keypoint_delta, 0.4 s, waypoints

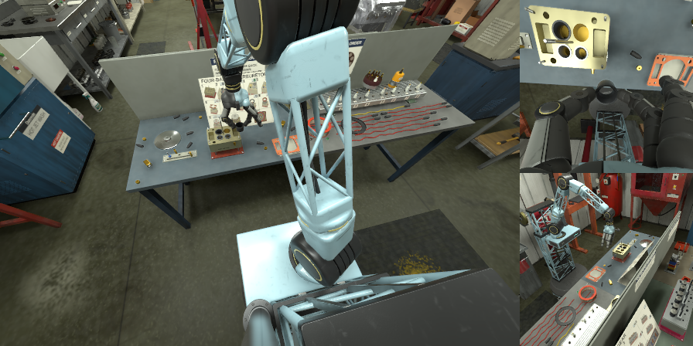R -98 565 656, 3 100 0, 96 -3 26, 36, tips 0 -31 175, 30 97 176, 0 29 178, -30 96 176. Base. Camera 1614, 0 83 55, 100 0 0

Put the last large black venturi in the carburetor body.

R448467549514499514489500483t500510497i500500500m500485496r500500500 B500500500
